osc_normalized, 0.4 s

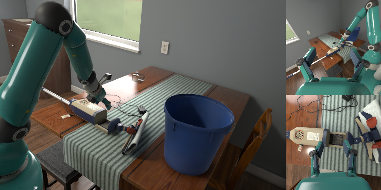R 381 -476 160, 49 -28 -83, -64 -76 -11, 59. L 348 121 501, 19 -98 -7, -97 -17 -20, 96. Camera -508 -458 659, 87 -21 -44, -19 -98 9

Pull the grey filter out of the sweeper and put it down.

[0.042, -0.059, -0.260, -0.101, 0.134, -0.183, -0.24, 0.003, 0.000, -0.001, 0.000, 0.000, 0.000, -1.00]
